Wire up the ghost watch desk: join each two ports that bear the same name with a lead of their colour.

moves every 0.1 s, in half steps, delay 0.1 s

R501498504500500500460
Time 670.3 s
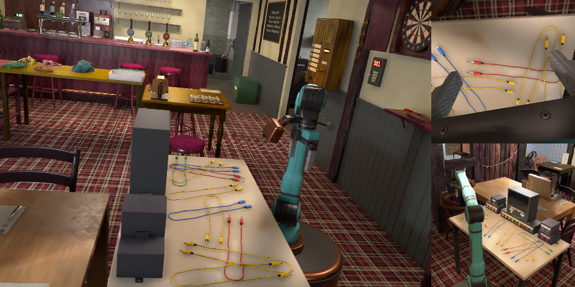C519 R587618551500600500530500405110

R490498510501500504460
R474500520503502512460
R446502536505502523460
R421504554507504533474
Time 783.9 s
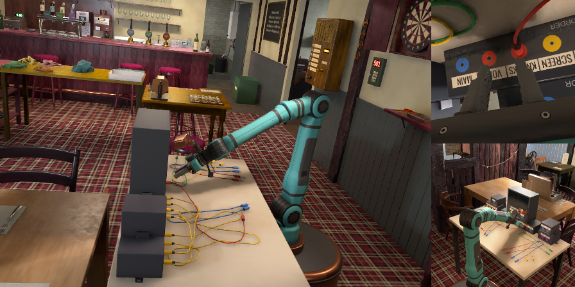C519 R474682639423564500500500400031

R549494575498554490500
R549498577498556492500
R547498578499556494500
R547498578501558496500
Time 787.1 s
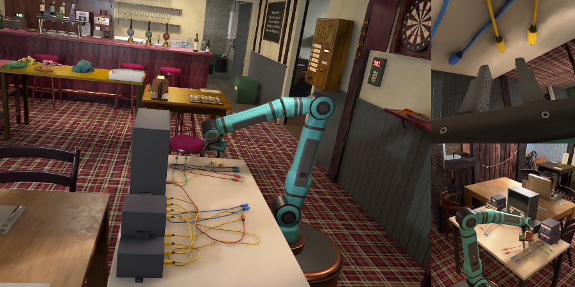C519 R526683719530579554412500548031

R505506505506500499500
R508514510511500496500
R512526520520500490500
R516536527526500486500
R518546529531500483500
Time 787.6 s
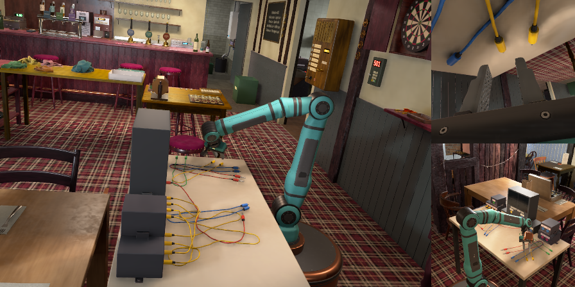C519 R526685720531576557412500548031

R520550528531500483500
R515550521528500486500
R509546512520500490500
R505532505513500493500
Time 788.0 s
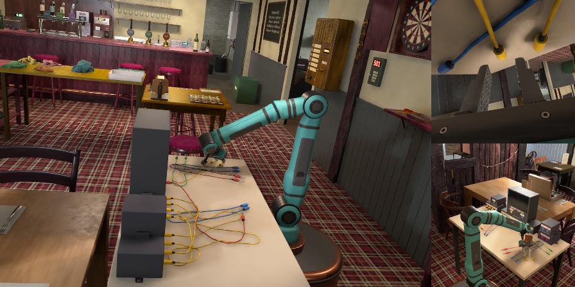C519 R529691724537565567412500548031

hold
hold
hold
hold
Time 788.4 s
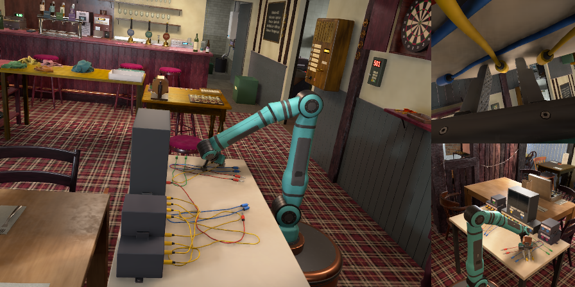C519 R529696725539558572412500548031

hold
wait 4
R502498500500500500469
hold
hold
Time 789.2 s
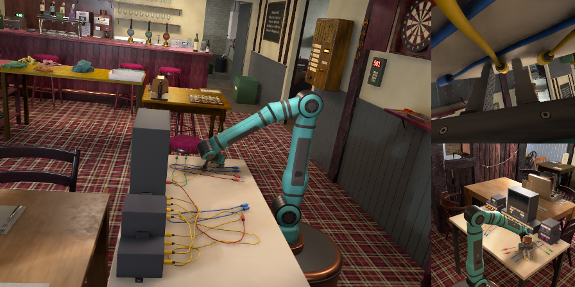C519 R529696725539558571412500548013

hold
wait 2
R499476494498496502500
R495454485495492503500
R485430466489480506500
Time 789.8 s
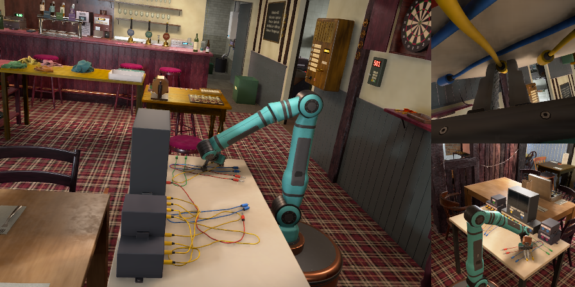C519 R529696725539558572412500548012

R475418448483468508500
R463428432483456508500
R457444421487450505500
R453468414490446502500
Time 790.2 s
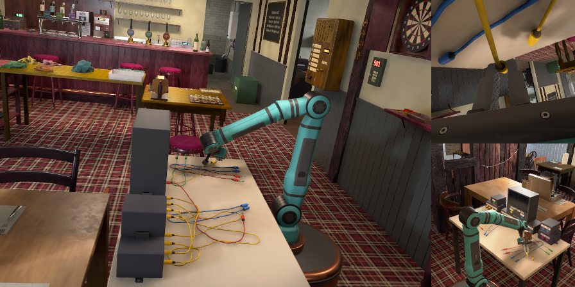C519 R526686718528564572407500536012

R450484409494444501500
R450492409498444500500
R449496407498442500500
R451498406498442500500
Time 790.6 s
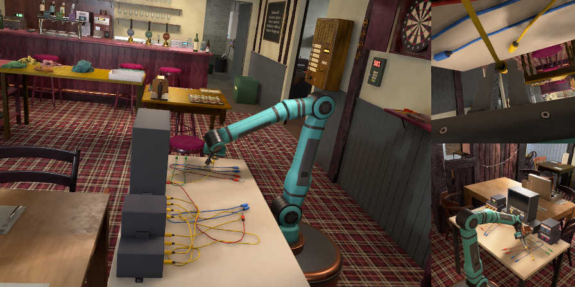C519 R518682705507567574400500509012

R451500406498442500500
R451500406498442502500
R450500409500442502500
R449500407500442502500
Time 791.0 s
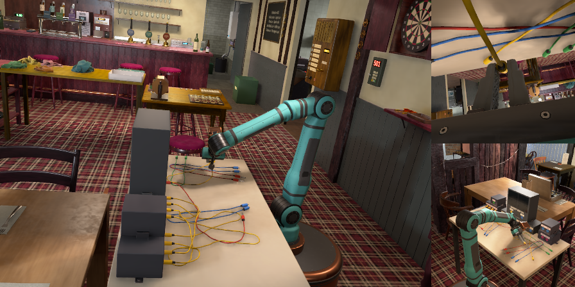C519 R511681692485567573402501479012

R449500407500442500500
R449500407498442500500
R449500407498442500500
R451500406498442500500
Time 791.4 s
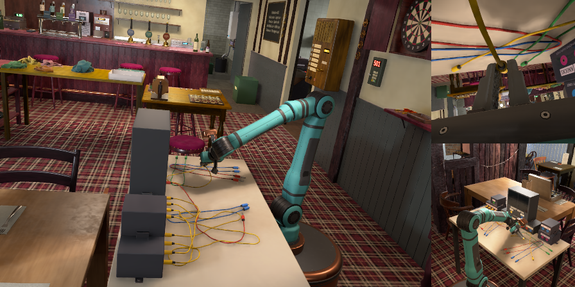C519 R503681678464567566413501452012

R451500404498442500500
R451500404498442500500
R451500404498442500500
R449500407498442500500
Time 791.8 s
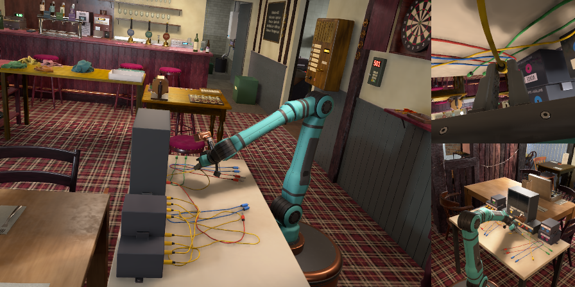C519 R495681663447567552430501428012

R451498404498442502500
R451498404498442502500
R451498404498442502500
R451498406500442500500
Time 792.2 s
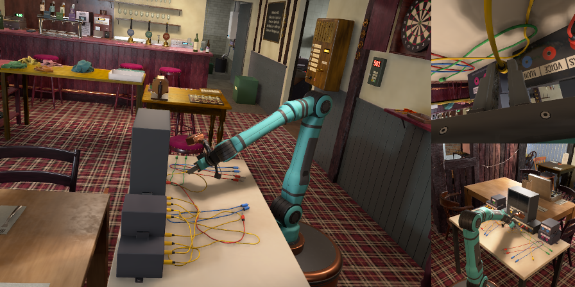C519 R488682649434567534454500411012

R451500406500442502500
R453502406499442504500
R456504407500444508500
R459510413499446515500
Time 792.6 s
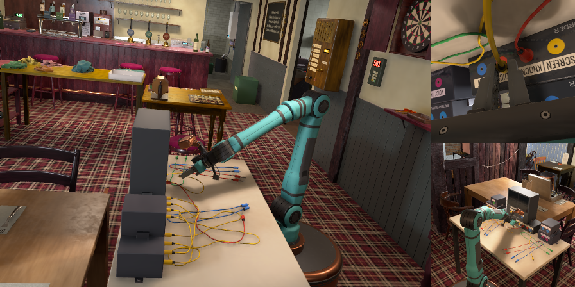C519 R481681637427567517479501402012

R465520422498452521500
R473536442498462519500
R481546461497476513500
R490540480497486507500
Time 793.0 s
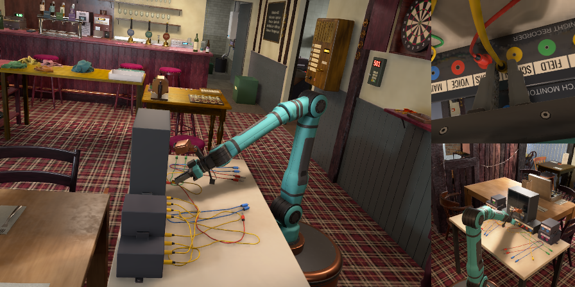C519 R475683624421561496505501400012

hold
hold
hold
hold
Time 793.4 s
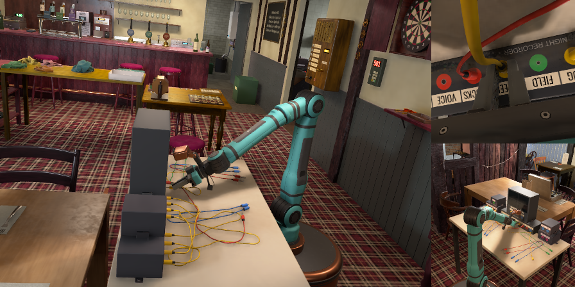C519 R473689620419558489513500401012

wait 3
R500498502
R498496502
hold
R500496502
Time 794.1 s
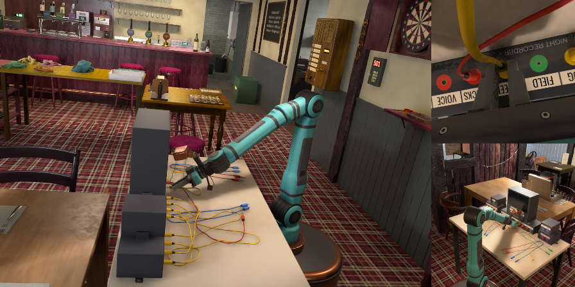C519 R473689620419558489514500401012

hold
hold
R498498500
R492498500
R487498499
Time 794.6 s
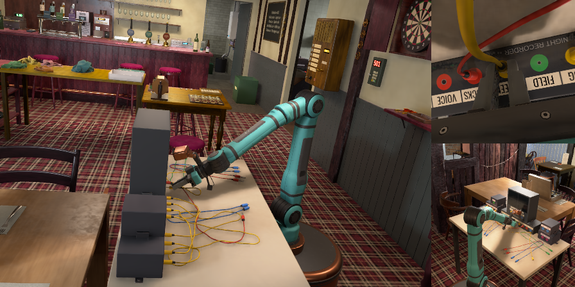C519 R472689620419558489513500401012

R484498499
R481498498
R479498498500500502500
R484498499
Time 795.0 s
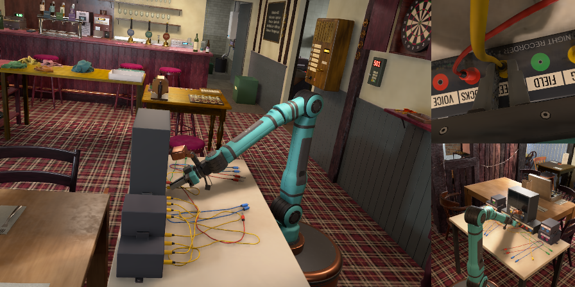C519 R470689620419558489514500401012

hold
hold
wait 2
R490498500499500504500
R483498497499500506500
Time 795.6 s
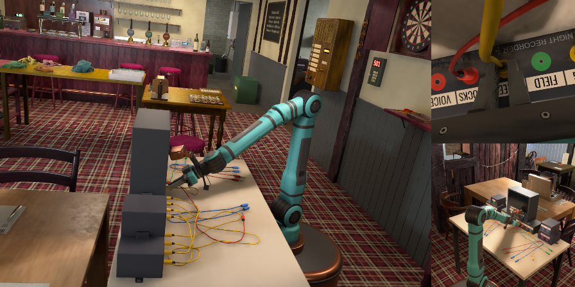C519 R469689620419557489514500401012

R481498498
R484498499499500504500
hold
hold
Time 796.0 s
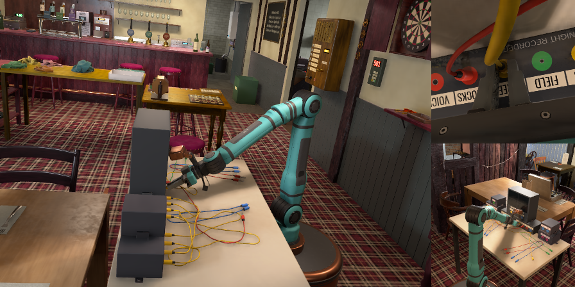C519 R467689620418556489514500401012

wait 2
R496496501
R504496501500500500500
R507496503
hold
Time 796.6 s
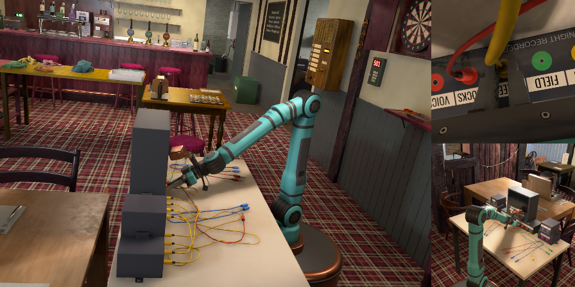C519 R467689620418556488514500401012

hold
hold
hold
R504496501500502500524
R502496502
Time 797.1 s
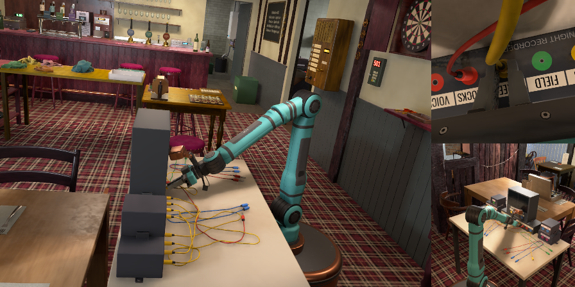C519 R467689620418556488514500401012

hold
R502496502500500500500
R515482505500496498500
R533466509501492496500
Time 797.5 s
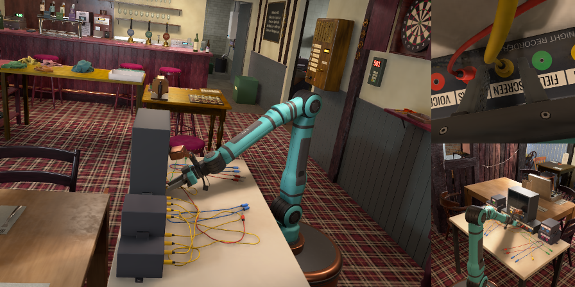C519 R468689620418556489514500401036

R542460516502488491500
R543462519503484487500
R540470522503480485500
R535474521503478485500
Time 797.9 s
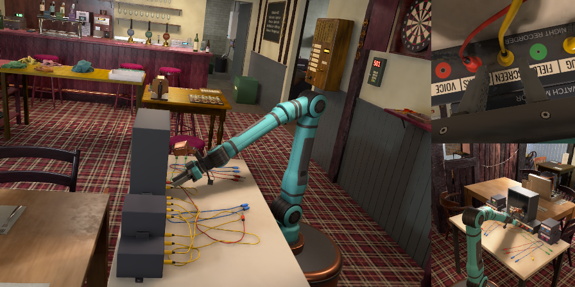C519 R473684622421560485519501402036

R536478523503476487500
R535482521502474489500
R534486523502474491500
R534490523503472493500
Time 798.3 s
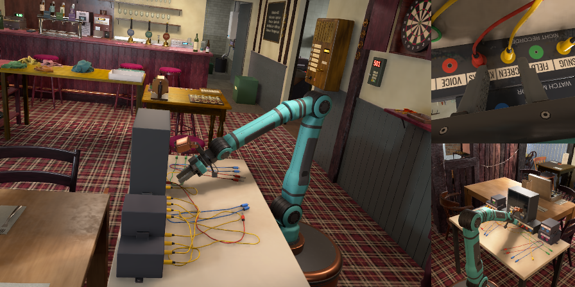C519 R478681625428565477531500405036

R534492525503470493500
R536494527501468496500
R537496531501464496500
R542498536502458498500
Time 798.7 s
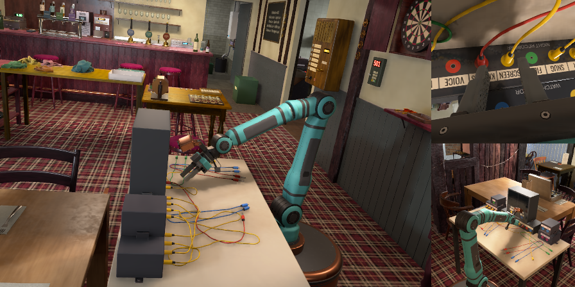C519 R483680629435568467545500411036

R550498541502452498500
R554498544502446498500
R559498547502444498500
R559498547502442498500
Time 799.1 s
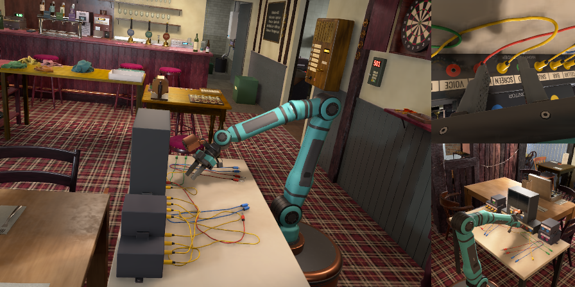C519 R489681635444570456562500422036

R561498548502442498500
R562500550503442497500
R562500552503442497500
R562500552505442497500
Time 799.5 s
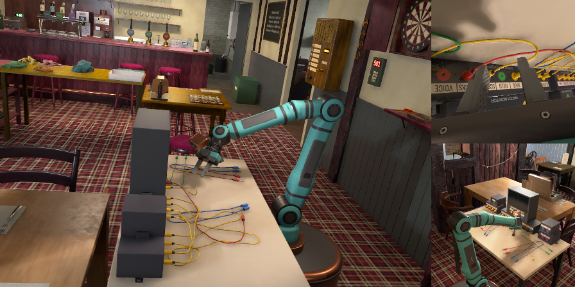C519 R498681642460571442582500443036

R562502552505442497500
R562502552505442497500
R562502552505442497500
R563502554505444497500
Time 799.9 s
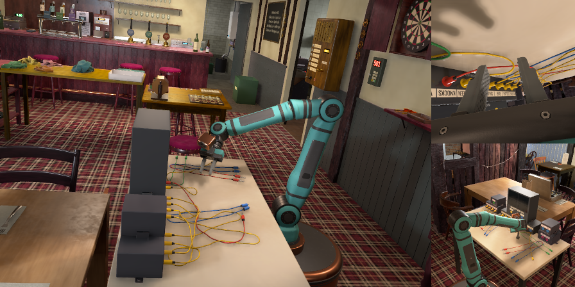C519 R508681650481573434596501473036

R563502554506444499500
R563502554506442499500
R563502554506442499500
R563502556506442499500
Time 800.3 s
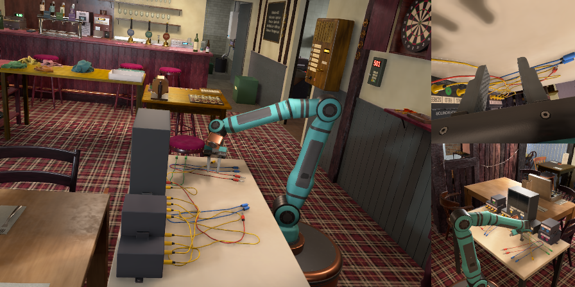C519 R517681658500574433600501502036

R563504556506442499500
R561504556506442499500
R561502556508442498500
R561502556508442500500
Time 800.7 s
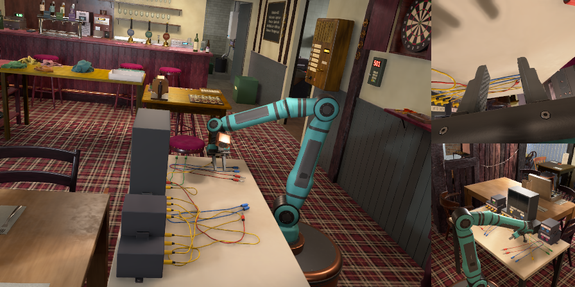C519 R526682666519575437595501531036

R563502556506442501500
R563502556506442501500
R561502554506444501500
R554502550506450501500
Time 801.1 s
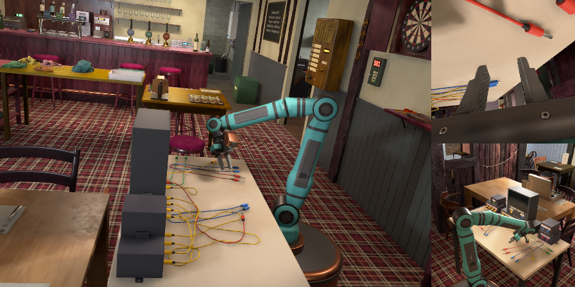C519 R535682674536577447582501557036

R544502542506460501500
R531500528504472501500
hold
hold
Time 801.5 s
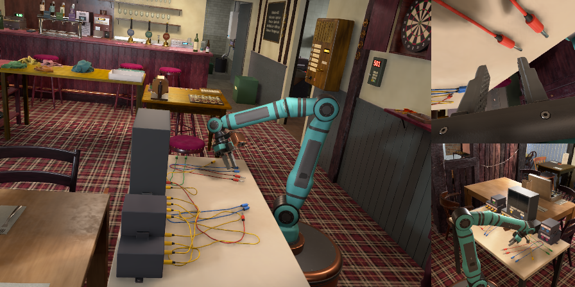C519 R541683680544578456570501572036

hold
R502500502
hold
hold
R505504497497500497500
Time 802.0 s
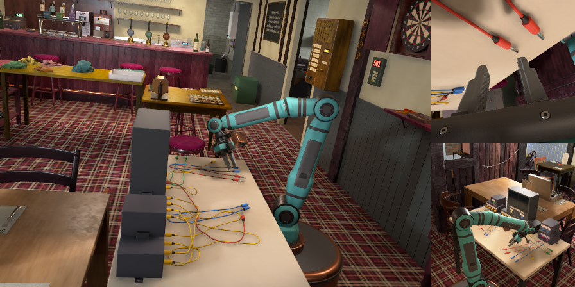C519 R542683680546579458567500574036

R509512492494502491500
R516524486486502484500
R522536481481504478500
R526544480476504474500
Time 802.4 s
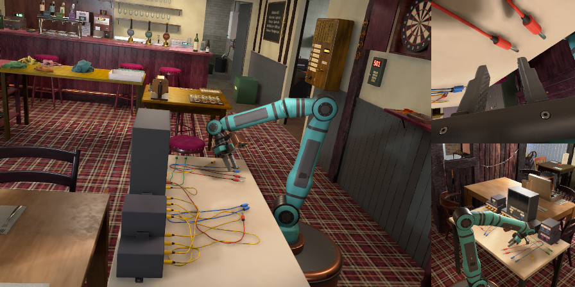C519 R543685679549575455568500574036

R528550478474504473500
R521550483479502478500
R514548489484502483500
R509534494490500490500
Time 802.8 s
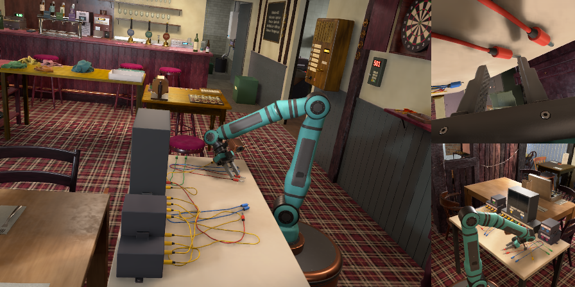C519 R547692676557562446569500572036

hold
R504508499
hold
hold
